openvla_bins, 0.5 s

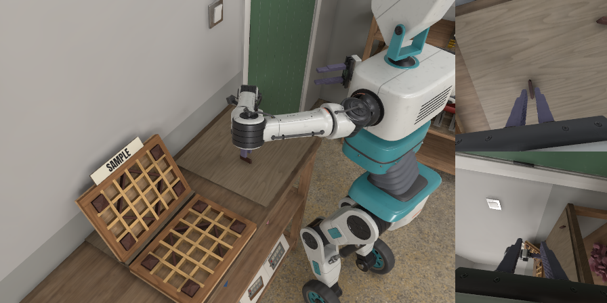R 370 -306 1610, -97 17 -18, 0 73 69, 45. L 69 1 1484, 0 73 68, 62 -54 57, 19. Base. Camera 1070, 0 -73 -68

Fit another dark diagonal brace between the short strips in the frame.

128 128 128 128 128 128 89 128 140 140 128 128 128 38 128 128 128
